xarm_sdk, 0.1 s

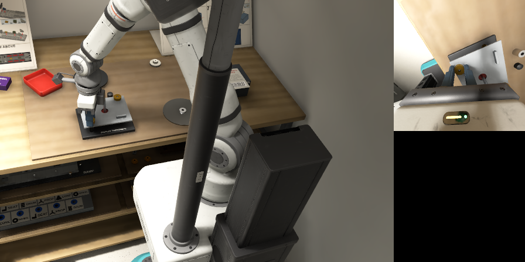R 398 287 75, 0 0 -100, 95 -32 0, 23. Base. Camera -541 402 981, 63 -33 -70, -34 -93 13
arm.set_servo_cartesian([398.1, 287.3, 74.8, 179.8, -0.1, 71.1])
arm.set_gripper_position(179)
base.move(0.0, 0.0, 0.0)

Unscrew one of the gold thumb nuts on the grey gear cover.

arm.set_servo_cartesian([398.3, 287.3, 74.5, 180.1, -0.1, 97.6])
arm.set_gripper_position(0)
base.move(0.2, 0.0, 0.0)
